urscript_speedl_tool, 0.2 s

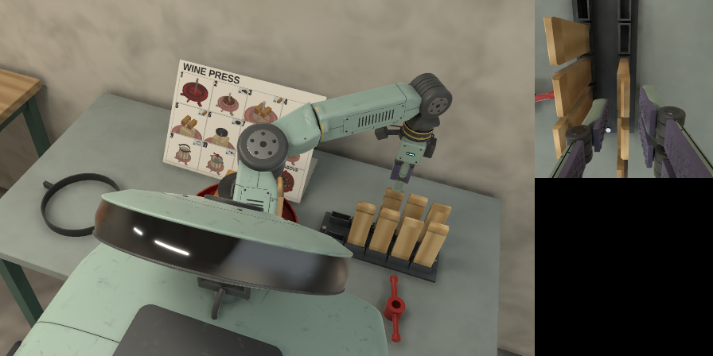R 361 853 834, 0 100 -1, 32 1 95, 27. Base. Camera 1068, 4 72 69, 100 -6 0

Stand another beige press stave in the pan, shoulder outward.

speedl(in_tool([0.001, 0.002, 0.073, 0.00, 0.00, 0.02]), a=5)
rq_move(197)
set_base([0.000, 0.000, 0.00])
